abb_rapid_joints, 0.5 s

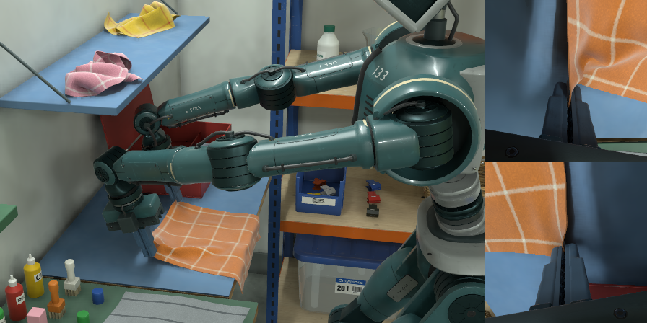R joints 78 -8 -114 10 -68 91 -74, 575 -114 35, -27 -6 -96, 96 1 -27, 2. L joints 80 10 -103 37 -72 84 -64, 565 128 36, -26 -10 -96, -97 0 26, 2. Torso joints 383. Base. Camera 150 1269 799, 17 -89 -42, -98 -19 0
T_ROB_R: MoveAbsJ [78.2,-7.6,-114.0,9.7,-68.3,90.7,-74.0], vmax, fine, tool0;
T_ROB_R: g_MoveTo 1.8;
T_ROB_L: MoveAbsJ [80.0,10.2,-102.7,37.4,-72.4,84.1,-63.9], vmax, fine, tool0;
T_ROB_L: g_MoveTo 1.8;
Set_torso [382.5];
Set_base [0.0,0.0,0.0];

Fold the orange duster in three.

T_ROB_R: MoveAbsJ [82.7,1.3,-114.7,29.6,-70.7,79.7,-64.1], vmax, fine, tool0;
T_ROB_R: g_MoveTo 0.2;
T_ROB_L: MoveAbsJ [82.0,11.4,-105.5,44.1,-77.1,79.6,-58.4], vmax, fine, tool0;
T_ROB_L: g_MoveTo 0.3;
